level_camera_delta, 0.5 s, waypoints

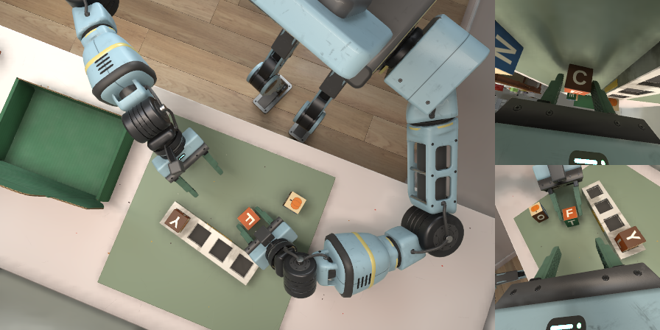R -98 879 59, 48 71 -52, -73 0 -68, 66. L 7 959 -35, -49 71 51, -73 0 -69, 51. Base. Camera 1839, 0 99 11, 100 0 0

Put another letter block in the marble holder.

R500500500 L497504502500500500485 B500500500
